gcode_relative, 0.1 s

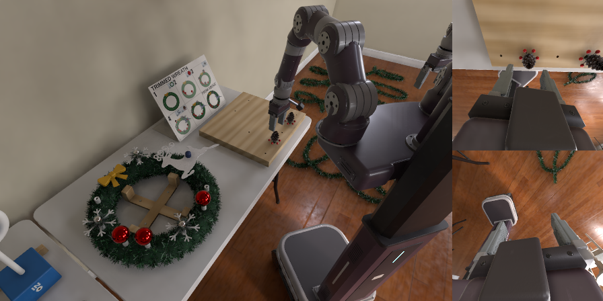R 316 -441 1065, 0 0 -100, 0 -100 0, 94. L 431 181 887, -1 1 -100, 50 -87 -2, 58. Base. Camera -425 671 1652, 69 -20 -70, -28 -96 0

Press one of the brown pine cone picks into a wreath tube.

T2 G91 G1 X0.4 Y-0.6 Z0.5
